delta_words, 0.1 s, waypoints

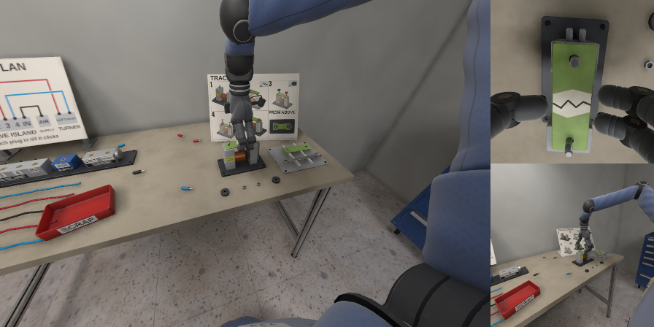R -17 330 505, 0 100 0, 30 0 -95, 45, tips 0 -35 158, 15 33 160, -15 33 160. Base. Head -14 40. Camera 433, 0 65 76, 100 0 0

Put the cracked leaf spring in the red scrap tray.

R right 0 tipaway 0 close 13t500507500i500493500m500493500 B500500500 E503500
